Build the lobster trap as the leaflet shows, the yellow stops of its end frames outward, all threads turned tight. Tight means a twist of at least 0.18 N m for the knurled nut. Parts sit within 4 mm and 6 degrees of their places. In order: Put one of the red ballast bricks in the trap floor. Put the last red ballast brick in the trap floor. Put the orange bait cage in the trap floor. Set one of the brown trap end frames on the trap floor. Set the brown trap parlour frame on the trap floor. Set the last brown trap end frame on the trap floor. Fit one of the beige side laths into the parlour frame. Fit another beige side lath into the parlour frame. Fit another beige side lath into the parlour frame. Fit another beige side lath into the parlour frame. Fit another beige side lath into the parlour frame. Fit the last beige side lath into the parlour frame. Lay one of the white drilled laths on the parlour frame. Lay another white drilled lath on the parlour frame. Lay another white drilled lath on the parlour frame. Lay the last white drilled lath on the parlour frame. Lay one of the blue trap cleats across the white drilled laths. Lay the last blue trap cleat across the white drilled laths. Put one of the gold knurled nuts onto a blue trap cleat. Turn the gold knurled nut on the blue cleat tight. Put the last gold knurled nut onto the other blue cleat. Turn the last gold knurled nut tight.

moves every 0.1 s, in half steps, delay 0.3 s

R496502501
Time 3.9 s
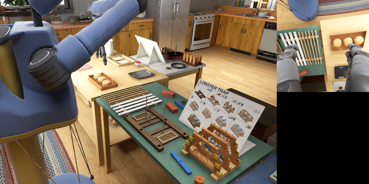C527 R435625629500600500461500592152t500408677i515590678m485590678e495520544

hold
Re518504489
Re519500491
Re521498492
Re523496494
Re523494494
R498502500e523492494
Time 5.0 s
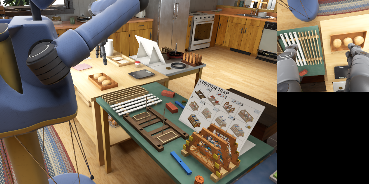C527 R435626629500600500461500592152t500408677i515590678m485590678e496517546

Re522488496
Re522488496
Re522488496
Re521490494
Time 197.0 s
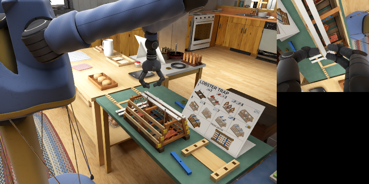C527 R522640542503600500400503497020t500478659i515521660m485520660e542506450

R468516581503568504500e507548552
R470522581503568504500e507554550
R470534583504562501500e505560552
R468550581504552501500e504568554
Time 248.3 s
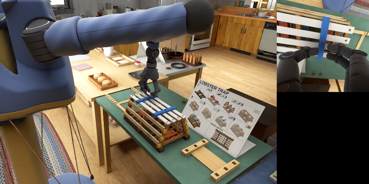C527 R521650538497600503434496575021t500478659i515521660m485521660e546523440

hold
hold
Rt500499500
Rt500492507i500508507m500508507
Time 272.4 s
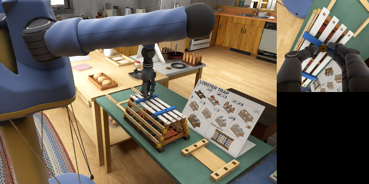C527 R517649533501600503534497594029t500473677i515525678m485525678e546526437

R498498502500404498500
R498500502500402500500e497496484
R498500502500402500500
R499498504500402498500
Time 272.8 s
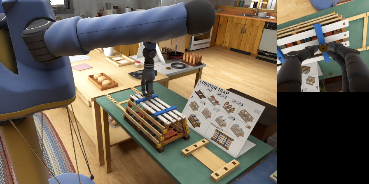C527 R517649533499600503475496597029t500473677i515525678m485525678e545523437

R499498504500402498500e499494492
R496500503498402500500
R496500503498402500500
R497500505500402498500e498494500
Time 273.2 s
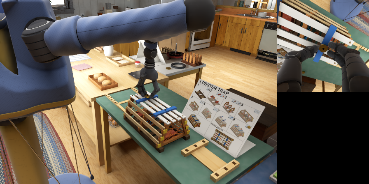C527 R517649533498600502413497548029t500473677i515525678m485525678e545520438

R497498505502402498500
R494498503500402500500e497488496
R494500503500402500500
R494500503500402498500e498490500
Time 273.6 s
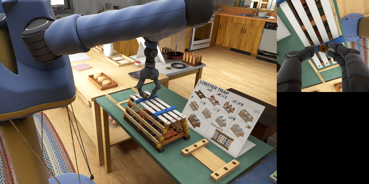C527 R517649533497600500402497479029t500473677i515525678m485525678e544516442

R496500503500402498500
R494498503500398500500e496488499
R494500501500398500500
R494498501500400498500
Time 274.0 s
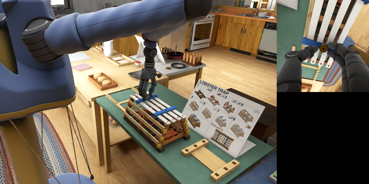C527 R517649534498600499441498419029t500473677i515525678m485525678e543512445

R496498501500402498500e497490494
R494500501500402500500
R494500501500402500500e496492491
R496500501500402500500
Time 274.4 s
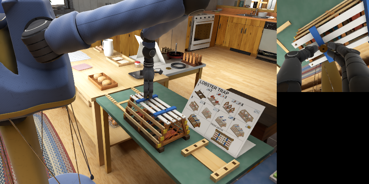C527 R517649534500600498502498400029t500473677i515525678m485525678e542507449

R496498501500402498500
R496500501500402498500t500505500i500495500m500496500e498494486
R496500501500402500500t500506500i500494500
R496498499500402500500t500506500i500494500m500495500
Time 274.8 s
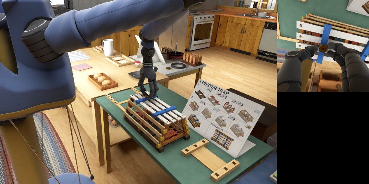C527 R516649533502600499574498433029t500473677i515525678m485525678e541503451

R496500501500426500500t500501499i500499499m500499500e501500482
R498500500500466500500t500505498i500497499m500498499
R498500502500518500500t500509497i500495498m500496499
R498500502500564500500t500512496i500492498m500493498
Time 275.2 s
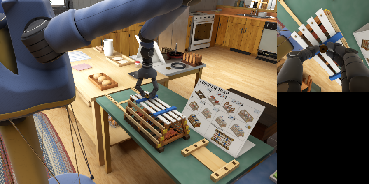C527 R516649533503600501600497499021t500478677i515520678m485522678e539500451

R498500502500590500500t500515494i500491497m500491497e509528482
R498500502500600500500t500513495m500492497
R499500504500602500500t500512495i500493497m500494497
R498500502500600500500m500494498e510530478
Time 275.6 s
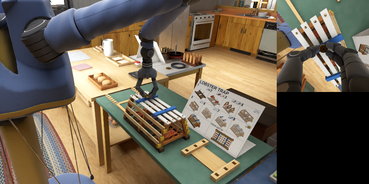C527 R516650533502600501600498493018t500479677i515518678m485520677e540500451

R498500502500598500500
R498498502500600500500t500513495m500493498
R500500500500600500500i500492497m500492497e509530472
R498500500500598500500t500513495i500491497
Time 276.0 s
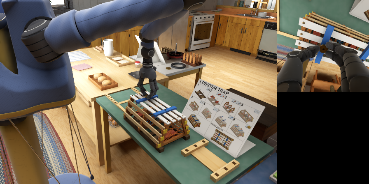C527 R516650534502600499570498429017t500479676i515518677m485519677e541504451

R498500500500600502500
R498500500500602502500t500514495e508534466
R498498500500602500500
R496500501498600500500
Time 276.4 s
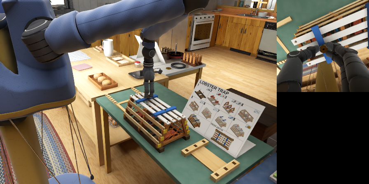C527 R517650534500600498505498400017t500479676i515518677m485519677e542508449

R496500501500598500500e508532464
R496500501500598500500
R496500501500598500500e506530464
R496500501500598502500
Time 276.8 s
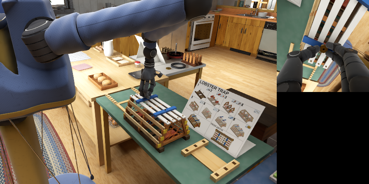C527 R517650534498600499436498423017t500480676i515518677m485519677e544513445

R496500501500598502500e504532465
R496500501500600500500t500512495i500492497
R494500501500600500500e504528465
R494500503500598500500
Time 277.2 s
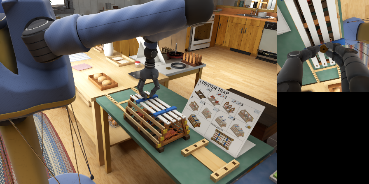C527 R517650533497600500401497485017t500480676i515518677m485519677e545517441

R494500503500598500500e503526471
R496500503500598500500t500514495i500491497
R496498503500598500500
R496500503500596500500e503524471
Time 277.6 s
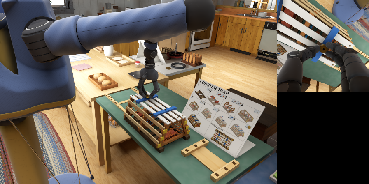C527 R517650533498600502416497554017t500479676i515518677m485519677e545521438

R496500503500596500500
R497498505500596500500e502518477
R497500505500594500500
R497500505500594500500
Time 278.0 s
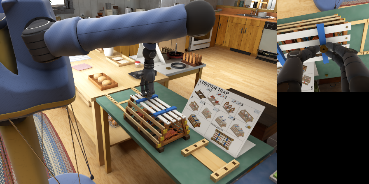C527 R517650532499600503472497596017t500480676i515518677m485519677e546524437

R497500505500594500500e503522481
R497500505500584500500t500509497i500494498m500495499
R499498504500550498500t500502500i500499500m500499500
Rt500499500i500501500m500501500
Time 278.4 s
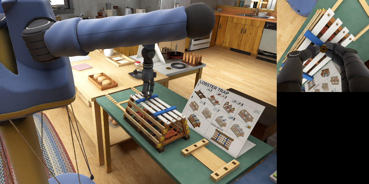C527 R516650533501600503540497592017t500480676i515518677m485519677e546527437

Rt500498500i500503500m500502500
Rt500497499i500504500m500504500
hold
R496500501m500501500
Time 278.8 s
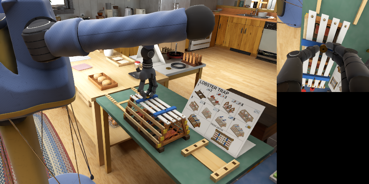C527 R516650533502600502572497569019t500477677i515518677m485520677e547528438

hold
Rt500499500i500502500m500501500
Ri500503500
Rm500502501
hold
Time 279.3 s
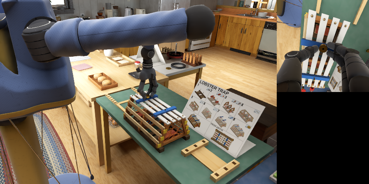C527 R516650533502600502572497569026t500474676i515523677m485523677e547528438

hold
R496498503500462502500t500499500e499506470
R498496502500422502500
R498496502500406500500e497498472
R498498502500406500500
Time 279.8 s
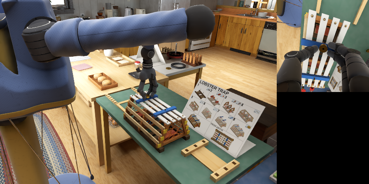C527 R516650533502600502570497571029t500474676i515525678m485525678e547528438

R498498502500406500500e497496474
R498498502500406500500
R498498502500406500500e498496478
R498500502500404500500
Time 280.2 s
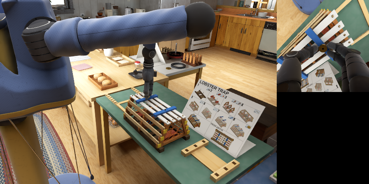C527 R517649533500600503518497598030t500473676i515525678m485525678e546525437

R498500502500402500500e498496488
R498500502500402500500
R499500504500402500500e499494492
R497500505502402498500
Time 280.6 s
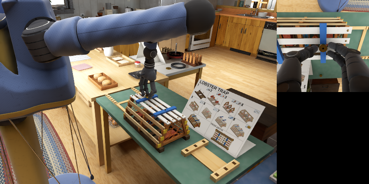C527 R517649533498600502443497582030t500473676i515525678m485525678e545523437

R497498505502402498500e497490496
R496500503500402500500
R497498505500402500500
R496500503500402500500e496488501
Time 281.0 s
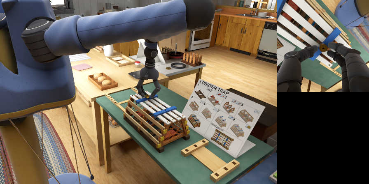C527 R517649533497600501403497524030t500473676i515525678m485525678e545519439

R496500503500402498500
R494498503500400498500
R494498503500402500500
R494500503500402500500e498490498
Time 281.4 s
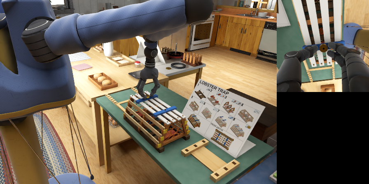C527 R517649533497600499412497453030t500473676i515525678m485525678e544515443

R494500503500398500500
R494500503500398498500e497488496
R496500501500400500500
R494498501500400500500e496488491
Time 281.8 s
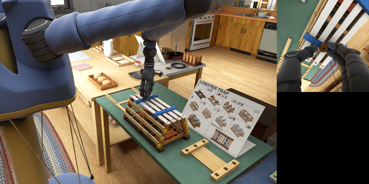C527 R517649534498600498456497410030t500473676i515525678m485525678e543511447

R494498501500402500500
R494500501502402500500
R496500501502402500500e497494484
R498500498500402498500
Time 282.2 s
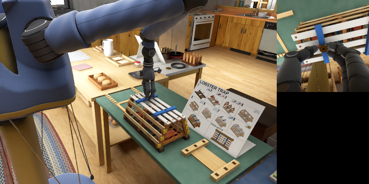C527 R516649534501600498538497407030t500473676i515525678m485525678e542506450

R496498501500402498500t500503501i500497501m500496500
R496500501500402500500t500504501i500496501m500495500e498498480
R496500499500402500500t500505500i500496500m500495500
R496498501500426500500t500501500i500499500m500499500
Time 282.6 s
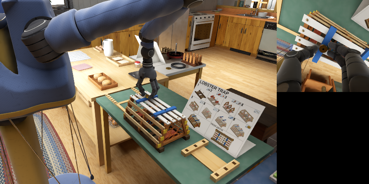C527 R516650534503600499590497455030t500473676i515525678m485525678e540502451

R496500501500466500500t500507497i500495498m500496498
R498500502500516500500t500513495i500491497m500491497
R496500503500564500500t500514494i500489496m500489496e507522482
R499500504500592500500t500515494i500491497m500489496
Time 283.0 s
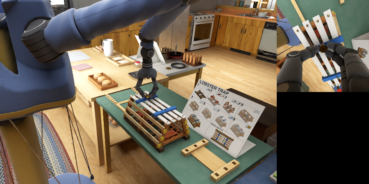C527 R516649533503600501599497511022t500477677i515522678m485521678e539499451

R499500504500600500500t500516494i500490497m500488496e511528480
R499498504500600500500
R499498504500598500500t500516494
R499500504500598500500t500515494e510530476
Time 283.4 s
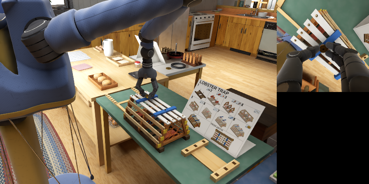C527 R516650533502600500597498476016t500479676i515518677m485519677e540501451

R498500502500598500500
R498500502498598500500t500513495i500491497m500489496e510528476
R498500502500600500500
R498500502500600500500t500512496i500492497e509532470
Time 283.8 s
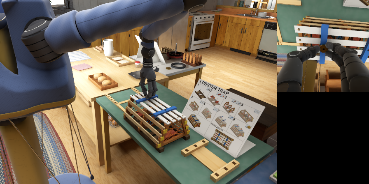C527 R516650534501600498549498413016t500480676i515518677m485519677e541505450

R498500500500602500500t500511496m500490497
R498500500500602500500e508532466
R498500500500600500500t500511496i500493497m500491497
R496500503500598500500e508532466
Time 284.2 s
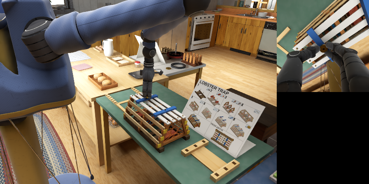C527 R517650534499600498478498403016t500480676i515518677m485519677e543509448

R496500503500598500500t500510496
R496500501500598502500e506532462
R496500501500600502500i500492497
R496500501500598500500e504530467
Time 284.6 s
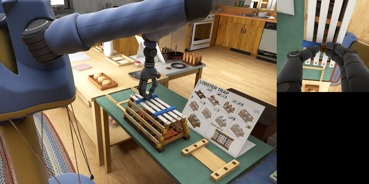C527 R517650534498600499418498443016t500480676i515518677m485519678e544513445

R496500501498598500500
R494500503500598500500t500512496m500490497
R494500503500600500500e504530465
R494500503500600500500
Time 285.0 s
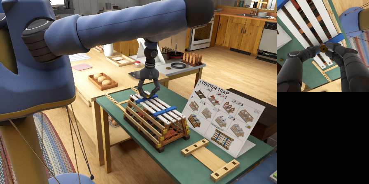C527 R517650533497600501401497511016t500480676i515518677m485519678e545518441

R494500503500598500500e503524469
R494500503500596500500t500511496m500492497
R494500503500596500500
R496500503500596500500t500510496i500494498m500493497e502524475
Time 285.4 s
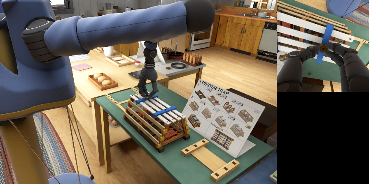C527 R517650533498600502433497575016t500479676i515518677m485518678e545522438

R497500505500594500500
R495500505500594500500e502524479
R497500505500596500500
R496500503500596500500t500513496i500494498e502520477
